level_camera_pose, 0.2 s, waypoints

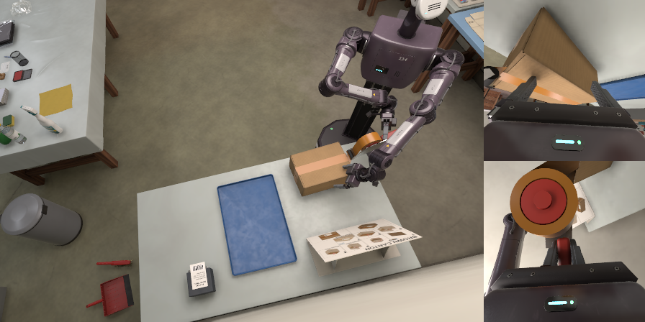R 604 1252 718, -23 17 -96, 33 94 9, 22. L 380 1343 560, -50 81 31, -50 2 -87, 110. Base. Camera 1492, -9 89 45, 99 10 0
R651813430477517404533594509022 L595836390450581531450502413110 B500500500

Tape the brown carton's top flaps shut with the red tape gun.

R653813430477517404533594509000 L595838389451582529449500414110
